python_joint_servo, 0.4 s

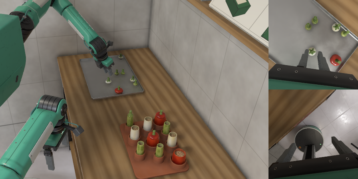R joints 71 45 -80 133 -102 97 -93, 396 -150 1040, 0 0 -100, 0 -100 0, 110. L joints 53 97 -87 120 -129 60 98, 377 592 931, 19 31 -93, 85 -53 0, 28. Torso joints 742. Base. Camera 767 -844 1854, -13 81 -57, 98 19 5
right.servo_j([1.242, 0.779, -1.391, 2.328, -1.779, 1.689, -1.626])
right.gripper.move(0.110)
left.servo_j([0.932, 1.699, -1.523, 2.094, -2.258, 1.039, 1.709])
left.gripper.move(0.028)
torso.move(0.742)
base.move(0.000, 0.000, 0.000)

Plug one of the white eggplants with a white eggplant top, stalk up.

left.servo_j([0.924, 1.688, -1.531, 2.084, -2.272, 1.030, 1.722])
